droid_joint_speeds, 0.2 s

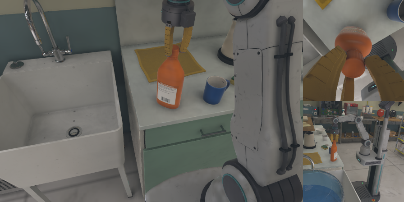R joints -5 23 77 80 -158, 490 36 1131, 0 0 -100, -30 -95 0, 36. Torso joints 495. Camera -28 231 1452, 68 -16 -71, -22 -97 1

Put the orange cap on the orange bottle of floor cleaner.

[0.00, 0.00, 0.06, -0.05, -0.64, 0.98, 0.000]
